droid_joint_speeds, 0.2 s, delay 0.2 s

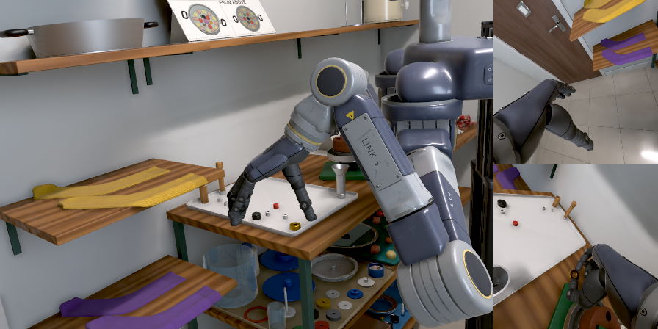R joints 86 50 -18 87 52 -109 -39, 309 -591 185, 0 1 -100, 100 -6 0, 9, tips 18 30 107, 18 63 108, 7 44 64, -10 42 58, -22 41 52. L joints -93 -66 145 127 82 -114 20, 322 350 282, 0 0 -100, -100 0 0, 96, tips 15 12 123, 21 -106 124, 4 -106 125, -13 -107 122, -28 -104 102. Torso joints 556. Base. Camera 177 1030 567, 25 -93 -27, -97 -23 -9

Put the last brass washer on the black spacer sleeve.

[0.20, 0.65, -0.01, -1.07, 0.08, 0.21, -0.44, 1.00, 0.000, 0.000, 0.000, 0.000, 0.000, 0.000, 0.000, 0.000, 0.000, 0.000, 0.000, 0.000, 0.000, 0.000, 0.000, 0.00, 0.00, -0.01, 0.00, -0.01, 0.00, 0.00, 0.00, 0.000, 0.000, 0.000, 0.000, 0.000, 0.000, 0.000, 0.000, 0.000, 0.000, 0.000, 0.000, 0.000, 0.000, 0.000, 0.001, 0.000, 0.000, 0.00]
